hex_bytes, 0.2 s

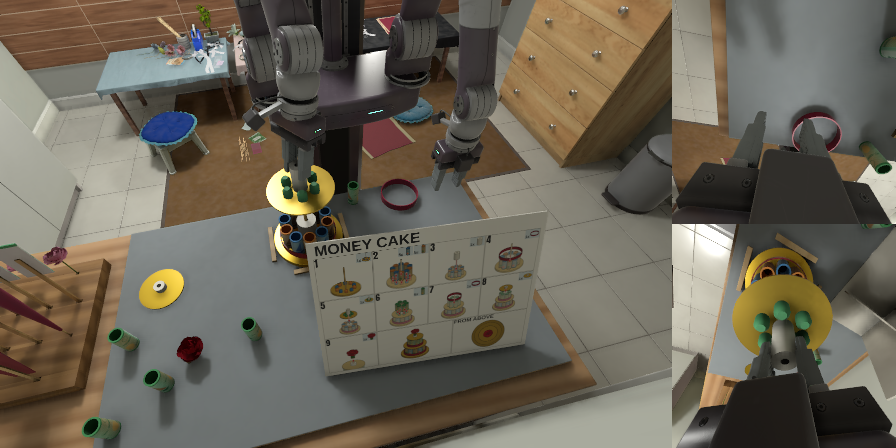R -91 460 479, -12 98 -14, 76 0 -65, 29. L 258 599 566, -1 100 0, -98 0 -22, 44. Base. Camera 725, -2 81 59, 100 3 0

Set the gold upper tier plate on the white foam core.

8277F481C80A8067E8B9F805801802800800800879800800800
